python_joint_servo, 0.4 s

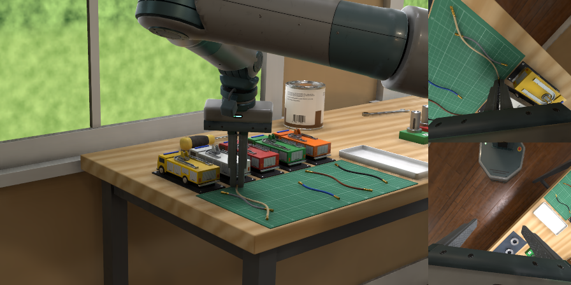R joints 109 5 -88 78 -72 97 -106, 599 66 1065, 0 0 -100, 0 100 0, 128. L joints 57 114 -77 120 88 -57 21, 325 652 837, 20 5 -98, -21 98 0, 4. Torso joints 615. Camera -990 296 1279, 92 28 -26, 30 -95 2
right.servo_j([1.908, 0.095, -1.541, 1.365, -1.254, 1.697, -1.846])
right.gripper.move(0.128)
left.servo_j([0.987, 1.984, -1.339, 2.090, 1.530, -0.992, 0.371])
left.gripper.move(0.004)
torso.move(0.615)

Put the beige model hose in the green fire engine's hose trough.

right.servo_j([1.907, 0.096, -1.541, 1.366, -1.254, 1.696, -1.846])
left.servo_j([0.954, 1.991, -1.312, 2.091, 1.542, -0.984, 0.369])
left.gripper.move(0.000)
